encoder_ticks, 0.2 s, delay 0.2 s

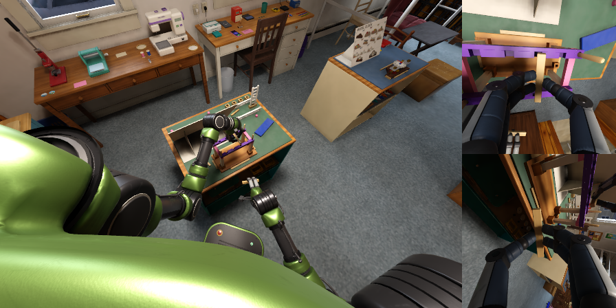R joints -41 -21 118 -4 -82 14, 392 5 139, 73 37 -57, 51 26 82, 7, tips 0 -13 145, 12 12 147, -12 12 147. L joints 0 8 102 35 -69 136, 598 144 203, 18 -14 -97, 71 -67 23, 7, tips 0 13 145, 12 -12 146, -12 -11 146. Torso joints 726. Base. Camera 96 20 934, 47 15 -87, 30 -96 0
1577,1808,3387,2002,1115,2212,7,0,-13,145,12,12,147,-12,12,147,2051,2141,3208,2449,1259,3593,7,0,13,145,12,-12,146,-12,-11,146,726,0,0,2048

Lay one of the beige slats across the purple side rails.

1577,1808,3387,2002,1115,2212,0,0,-4,142,12,5,144,-12,4,144,2042,2132,3201,2438,1279,3583,0,0,4,141,12,-5,144,-12,-3,144,726,0,0,2048
